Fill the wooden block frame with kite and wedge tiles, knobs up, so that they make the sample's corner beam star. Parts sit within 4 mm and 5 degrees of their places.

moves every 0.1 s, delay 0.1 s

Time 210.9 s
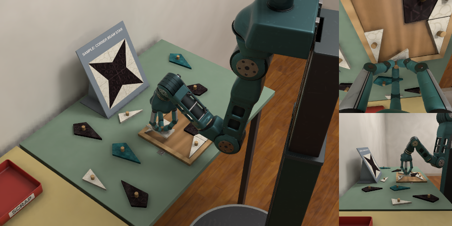C545 R492809543493599490522492403008t500489652i511507652m489507652e550789512

R500512500i488495494m511497495
R500507501499500500500i488495494m511497495
R499503500i488496494m511497495
Ri488496494m511497495
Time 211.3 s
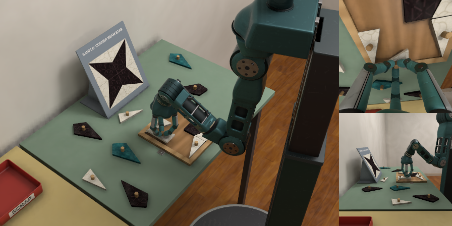C545 R492813543494599490523491403008t500489652i511507652m489507652e552789511

R500500500i488496494m511497495
R500500500i488496494m511497495
Ri488496494m511497495
Ri488496494m511497495
Ri488496494m511497495
R500502501i488496494m511497495
R500504501i488496494m511497495
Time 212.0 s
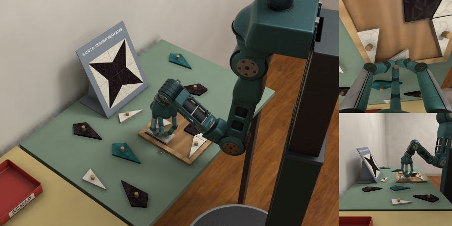C545 R492813543493599490523491403008t500489652i511507652m489507652e553789511

R501505501i488496494m511497495
R501505500i488496494m511497495
R501506500i488496494m511497495
R500507500i488496494m511497495
